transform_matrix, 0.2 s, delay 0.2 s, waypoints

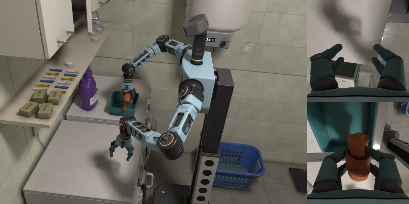R 455 -270 1000, 0 1 -100, -100 4 0, 19, tips 19 -17 131, 19 19 131, -19 19 131, -19 -19 132. L 401 278 1001, 17 0 -98, -98 -1 -17, 70, tips 18 43 131, 19 -43 131, -19 -43 131, -19 44 131. Base. Camera 187 1386 2106, 5 -83 -56, -99 -9 6
right matrix: -0.038 -0.999 0.002 0.455 -0.999 0.038 0.005 -0.270 -0.005 -0.002 -1.000 1.000; gripper: 0.019; thumb: 0.019 -0.017 0.131; index: 0.019 0.019 0.131; middle: -0.019 0.019 0.131; ring: -0.019 -0.019 0.132
left matrix: 0.005 -0.985 0.173 0.401 -1.000 -0.005 0.001 0.278 0.000 -0.173 -0.985 1.001; gripper: 0.070; thumb: 0.018 0.043 0.131; index: 0.019 -0.043 0.131; middle: -0.019 -0.043 0.131; ring: -0.019 0.044 0.131
base: 0.000 0.000 0.000

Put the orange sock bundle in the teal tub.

right matrix: -0.013 -1.000 -0.001 0.446 -1.000 0.013 -0.005 -0.351 0.005 0.001 -1.000 0.998; gripper: 0.017; thumb: 0.019 -0.015 0.130; index: 0.019 0.018 0.131; middle: -0.019 0.017 0.131; ring: -0.019 -0.017 0.131
left matrix: 0.001 -0.984 0.180 0.401 -1.000 -0.002 -0.004 0.278 0.004 -0.180 -0.984 1.001; gripper: 0.071; thumb: 0.018 0.044 0.131; index: 0.019 -0.043 0.130
